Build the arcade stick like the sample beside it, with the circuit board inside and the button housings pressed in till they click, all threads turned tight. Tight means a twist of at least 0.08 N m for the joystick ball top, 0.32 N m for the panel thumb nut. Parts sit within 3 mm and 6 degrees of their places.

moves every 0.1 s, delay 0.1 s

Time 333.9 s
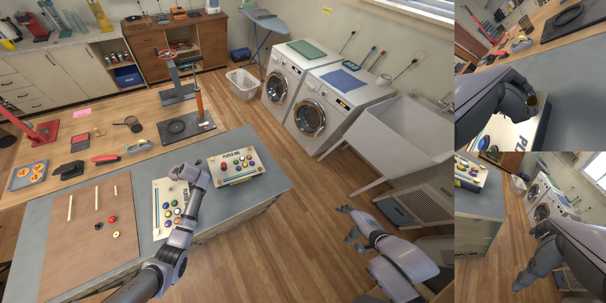C557 R614663266500600500519500598096t515488623i526605624m505606625r484606622l460602603e623603162 L438693330500600500582500443017t514471624i522438625m505440625r488457556l472459551e453649234 E511557

L500501499500557500500
L500501499500557500500
L500501499501557499500
L500501499500557499500
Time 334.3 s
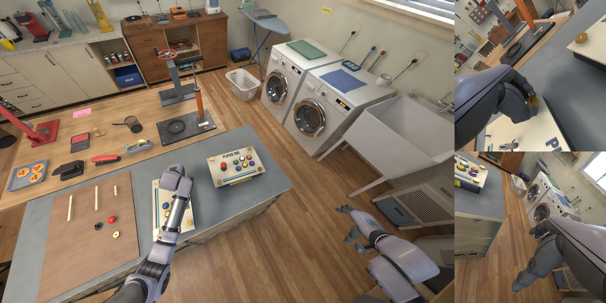C557 R614663267500600500519500598096t515488623i526605624m505606625r484606622l460602603e623603162 L438693330499600499514500401017t514470624i522437625m505440625r488457556l472459551e438652225 E511557

L500501499500556500500
L500501499500557500500
L500501499499556499500t505474490m500510495
L499501499499557499500
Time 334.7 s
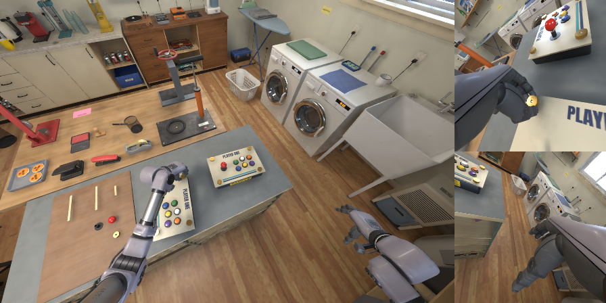C557 R614663267500600500519500598096t515488623i526605624m505606625r484606622l460602603e623603162 L438693330499600501431500428017t514470624i522438625m505439625r488457556l472459551e417647235 E511557

L499501499499558499500
L499501499499558500500
L499501499499557500500
L500501499499557500500
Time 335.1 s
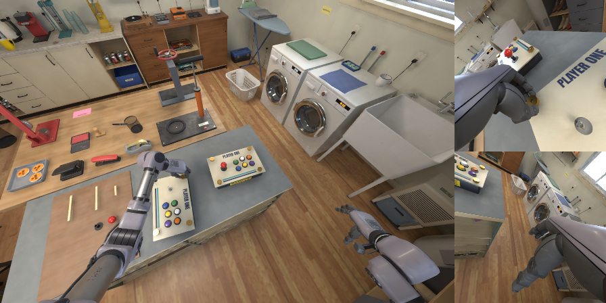C557 R614663267500600500519500598096t515488623i526605624m505606625r484606622l460602603e623603162 L438693330499600501400499492017t515470624i522437626m505440624r488457556l472459551e418640251 E511557

L499501499499558500500
L499501499499557501500
L499501499499555501500
L499500498499541501500
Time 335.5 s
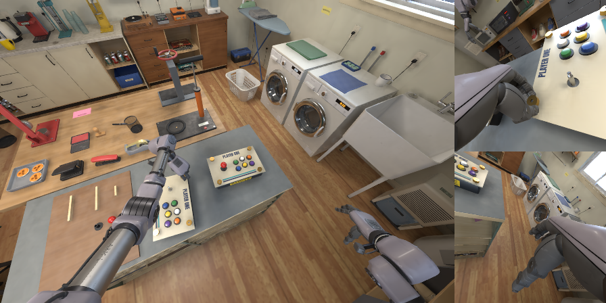C557 R614663267500600500519500598096t515488623i526605624m505606625r484606622l460602603e623603162 L438693330501600501426500567017t515470624i522437626m505440624r488457556l472459551e432626273 E511557

L499500498500519501500
hold
hold
L499501499500498501500t503476492i499516494m500508497
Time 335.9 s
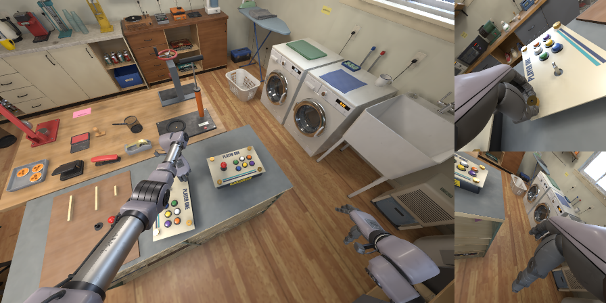C557 R614663267500600500519500598096t515488623i526605624m505606625r484606622l460602603e623603162 L438693330501600500456500590017t515471624i522437625m505440624r488457556l472459551e440617280 E511557

L499502499500497501500t501489497i499508498m500504499
L499501499500497501500t500501500i500499500m500499500
L499501499500493500500
L499501500500476500500i500499500
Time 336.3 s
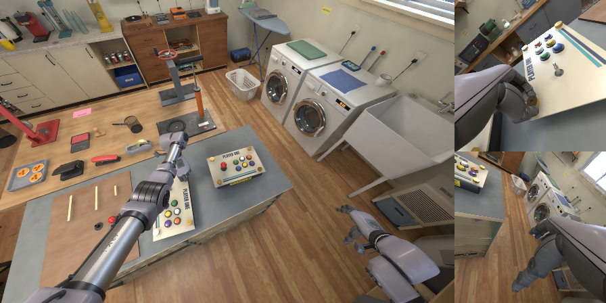C557 R614663267500600500519500598096t515488623i526605624m505606625r484606622l460602603e623603162 L438693330500600500453500588019t514472624i522437626m505439625r488457556l472459551e440618280 E511557

L499501500500457500500t501500500i500499500m500499500
L498501499500447500500t501501500i500498500m500498500
L499500499500445499500t501505500i501493500m500494500r500501502l500501501
L500499500500446499500t500504500i501495500m500493500r500502505l500501504
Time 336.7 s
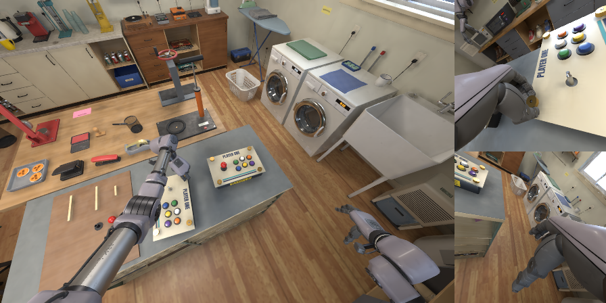C557 R614663266500600500519500598096t515488623i526605624m505606625r484606622l460602603e623603162 L438693329499600500416499554023t515474624i522435626m505436625r488457556l472459551e429630269 E511557

L500499500500444499500t500502500m500494500r500503506
L500499500501445498500m500498500r500502507l500501505
L501499500501446498500r500501505l500501504
L501499500501445499500r500500504
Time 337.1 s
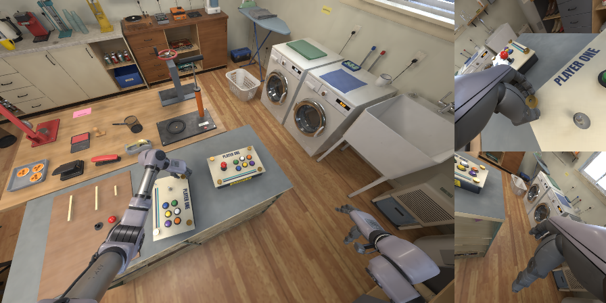C557 R614663266500600500519500598096t515488623i526605624m505606625r484606622l460602603e623603162 L438693330499600500402499480032t515477624i523430626m505429625r489460562l472461555e417641248 E511557

L502499500501446499500r500500502l500501503
L501499500501445499500
L501499500501445499500
L501498501501446500500
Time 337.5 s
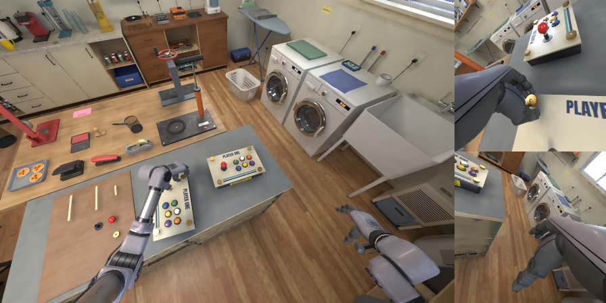C557 R614663266500600500519500598096t515488623i526605624m505606625r484606622l460602603e623603162 L438693329500600499445499416032t515477624i523430626m505430625r489460566l473462559e420649230 E511557

L501498501501445500500
L501499501501445501500
L501499500501444501500
L502499501501445501500
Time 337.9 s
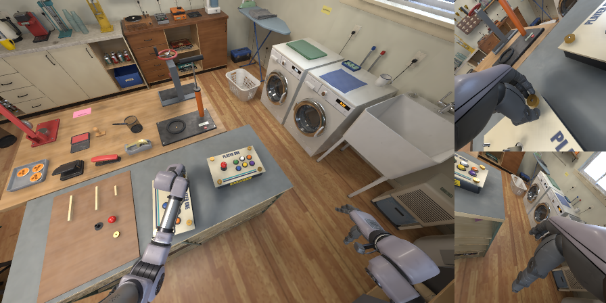C557 R614663266500600500519500598096t515488623i526605624m505606625r484606622l460602603e623603162 L438693329501600499520499402032t515477624i523430626m505430625r489460566l473462560e439652225 E511557

L501499501501445501500
L500499502500445501500
L500499501500444500500
L500499502501445500500
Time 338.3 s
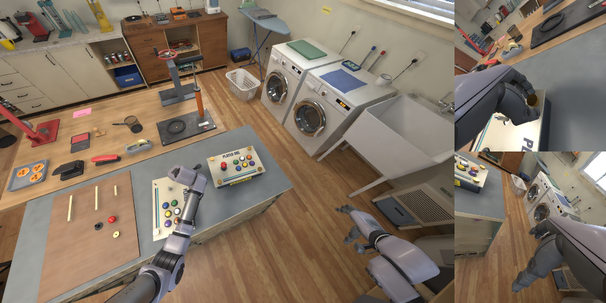C557 R614663266500600500519500598096t515488623i526605624m505606625r484606622l460602603e623603162 L438693329501600499583499444032t515477624i523430626m505430625r489460566l473462560e453649234 E511557

L500499501500445501500
L500498501500445501500
L500499501500445500500
L499499501500444500500
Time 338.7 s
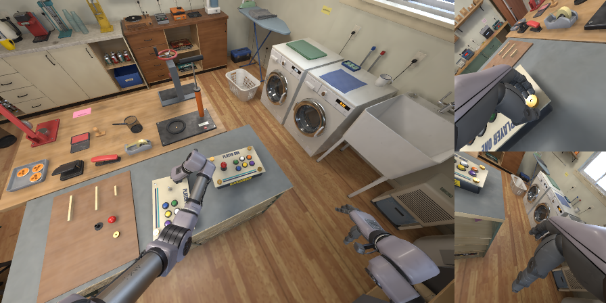C557 R614663267500600500519500598096t515488623i526605624m505606625r484606622l460602603e623603162 L438693329500600500598500519032t515477624i523430626m505430625r489460566l473462560e457640253 E511557

L499499500499448500500
L499499499499467500500
L500499499499487500500
hold
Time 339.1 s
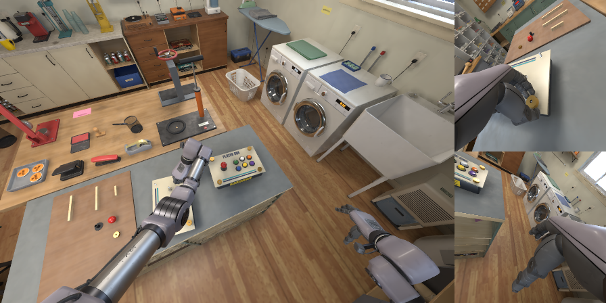C557 R614663267500600500519500598096t515488623i526605624m505606625r484606622l460602603e623603162 L438693330500600500565500576032t515477624i523430626m505430625r489460566l473462560e455627270 E511557

L500500501
hold
hold
L500500500501501500500t500499500i500503499m500501500
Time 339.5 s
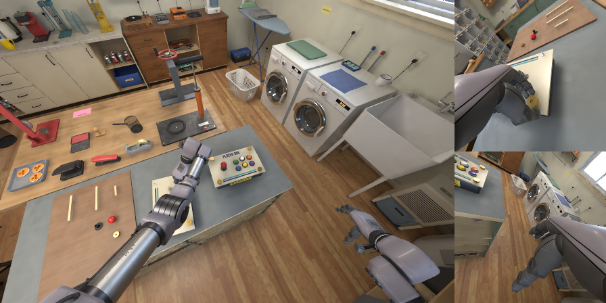C557 R614663266500600500519500598096t515488623i526605624m505606625r484606622l460602603e623603162 L438693329500600500563500577032t515477624i523430626m505430625r489460566l473462560e455626271 E511557

L500500501501503500500t500496500i499506499m500504500
L500500500500504500500i500505500
L500500500500508500500t500496500i500503500m500504500
L500500500500524500500t500501500i500503500m500504500
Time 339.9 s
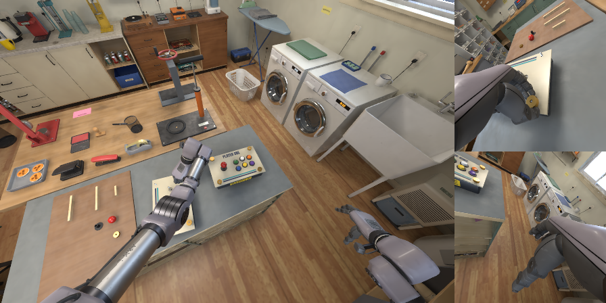C557 R614663266500600500519500598096t515488623i526605624m505606625r484606622l460602603e623603162 L438693330500600500566500575025t515474624i522435625m505433625r489460566l473462560e455627270 E511557

L500500500500542500500i500504500m500504500
L501501499500552500500m500504500
L501500499500555500500i500499500m500504500
L501500500501554501500t500499500i500502499m500499500
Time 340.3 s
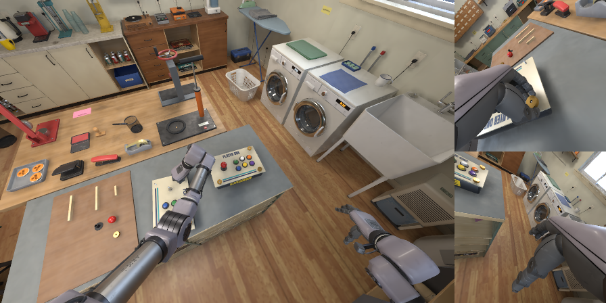C557 R614663266500600500519500598096t515488623i526605624m505606625r484606622l460602603e623603162 L438693330501600500597499523023t515475624i522436626m505438625r489460566l473462560e457641252 E511557

L501500501501553501500t501489498i499507498m500504498r500500499l500500499
L500500500501554500500t502478494i499513497m500509496r500500497l500500497
L500500500501554500500t502473491i499516495m500512495
L501499500501555500500t502475491m500511495r500500497
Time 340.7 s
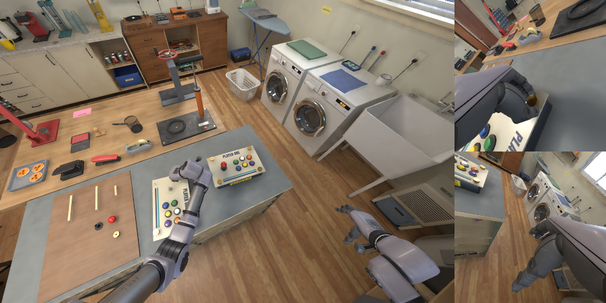C557 R614663267500600500519500598096t515488623i526605624m505606625r484606622l460602603e623603162 L438693330501600500586499448018t515471624i522437626m505440624r489460564l473462558e452649233 E511557

L501499500501554500500t503474491i499518494m500512495r500500497l500500498
L501500500501553500500l500500498
L501500500500553500500r500500497l500500498
L501500500500553500500r500499497l500500498
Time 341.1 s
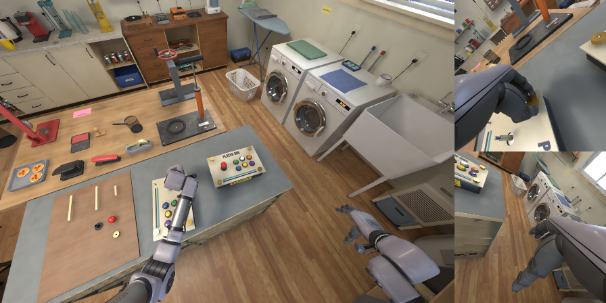C557 R614663266500600500519500598096t515488623i526605624m505606625r484606622l460602603e623603162 L438693330500600500533500406017t515470624i522437626m505440625r489460561l473462556e443652225 E511557

L501500499500554499500
L501500499499554499500r500499498l500499498
L501500499499554499500
L501500499499555499500r500499498l500499498
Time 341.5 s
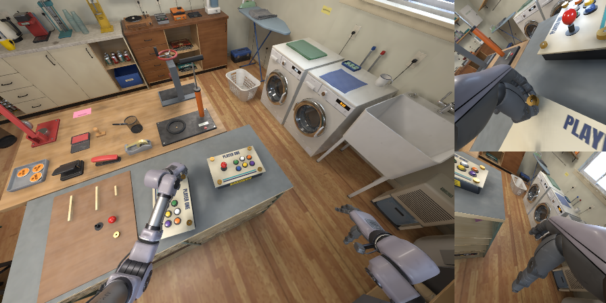C557 R614663267500600500519500598096t515488623i526605624m505606625r484606622l460602603e623603162 L438693330499600501459500409017t515470624i522437626m505440625r488459558l473462553e424650228 E511557

L500500499499554499500
L500500499498553500500
L500500499499553500500t504474490r500499500l500499499
L500500498499554500500
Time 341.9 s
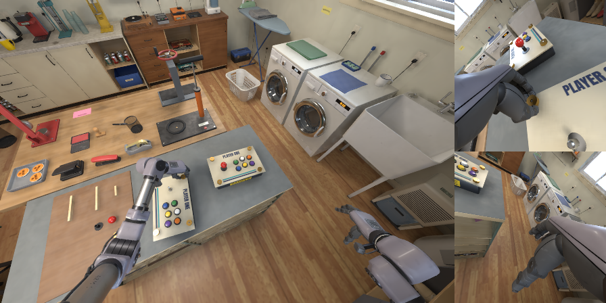C557 R614663267500600500519500598096t515488623i526605624m505606625r484606622l460602603e623603162 L438693330499600501406500465017t514470624i522437626m505440625r488458556l472461552e416643244 E511557

L499500499499555500500
L499500499499555500500
L499500499500554501500t504478492i499516494m500510495
L499500499500554501500t503483494i499514495m500508496r500500499
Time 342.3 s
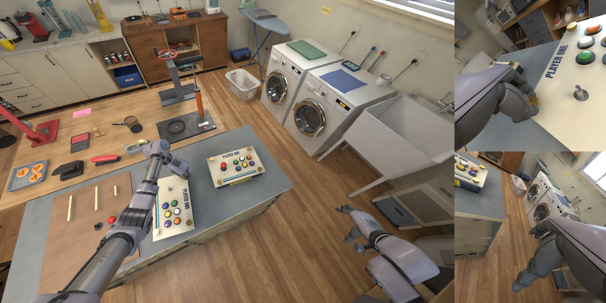C557 R614663267500600500519500598096t515488623i526605624m505606625r484606622l460602603e623603162 L438693330501600501409500541017t515470624i522437626m505440625r488457556l472460551e426632265 E511557

L499500499500551501500
L499499499499533501500t503482494m500507497
L499499499500514501500t503480494m500508497
Lt503481494i499513496m500507497
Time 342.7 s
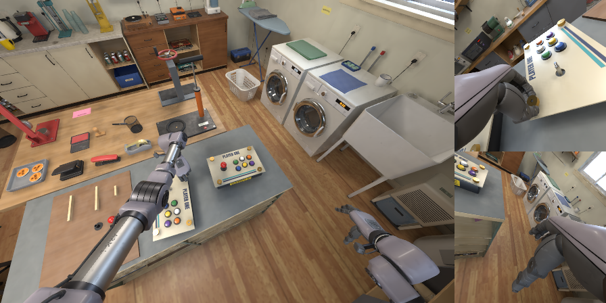C557 R615663267500600500519500598096t515488623i526605624m505606625r484606622l460602603e623603162 L438693330501600500453500588017t515471624i522437626m505440625r488457555l472460551e440616281 E511557

Lt503478493i499514495m500508496
L499500500500500500500t503475491i499515495m500509496
hold
hold
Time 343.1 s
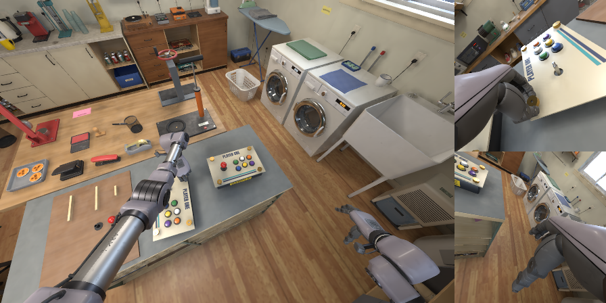C557 R614663267500600500519500598096t515488623i526605624m505606625r484606622l460602603e623603162 L438693330501600500456500590017t515472624i522438626m505441625r488457555l472460551e441617281 E511557

hold
L499500500500498500500t503479493i499513496m500507497
L499500500500496501500t501491498i500505499m500503499
L498499500500496501500t500501500i500499500m500499500
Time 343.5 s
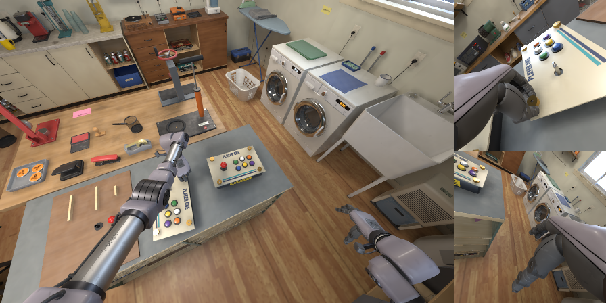C557 R614663267500600500519500598096t515488623i526605624m505606625r484606622l460602603e623603162 L438693330501600500455500589017t515472624i522438626m505441625r488457555l472460551e441616281 E511557

L498499500500493500500
L499500501500476500500
L499500500500457500500t501500500i500500499m500500499
L499500499500447500500t501502500i500498500m500499499
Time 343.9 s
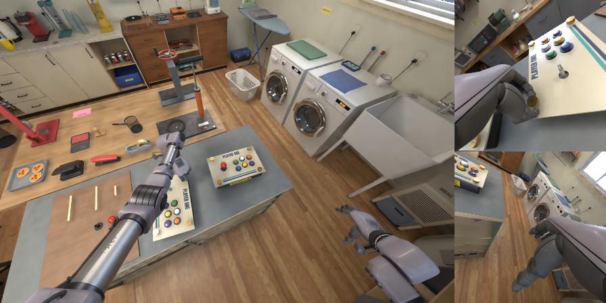C557 R614663267500600500519500598096t515488623i526605624m505606625r484606622l460602603e623603162 L438693330499600500435500576021t515473624i522436626m505438626r488457555l472460551e437620278 E511557

L499500499501445499500t501506500i501493499m500494499r500501502l500501502
L500500500501445498500t500505500m500493499r500502506l500501504
L500500499500445498500t500502500m500493499r500503507l501502505
L501500499500444498500t500499500i500499500m500497500r500502507l500502505
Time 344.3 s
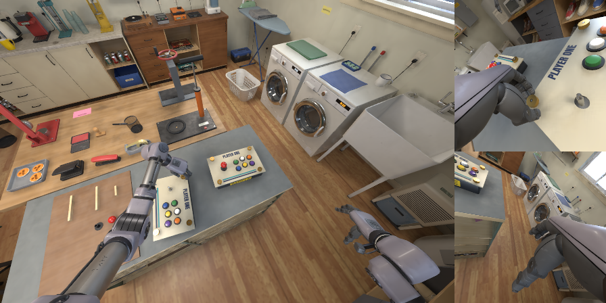C557 R614663267500600500519500598096t515488623i526605624m505606625r484606622l460602603e623603162 L438693330498600500400498499034t515478624i523429625m505430624r489459560l473461554e419639254 E511557

L502499499501445498500i500501500m500500501r500501505l500501504
L502499499501445498500l500500503
L502499499501445498500r500500502l500500502
L502499499501445499500
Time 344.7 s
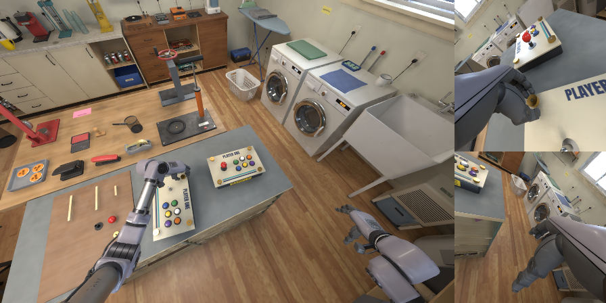C557 R614663266500600500519500598096t515488623i526605624m505606625r484606622l460602603e623603162 L438693330499600499430499429032t516477624i523430625m505430625r489460565l473462559e417647234 E511557

L502499499501445499500
L502499499501445499500
L502500499501446500500
L502499499501445500500
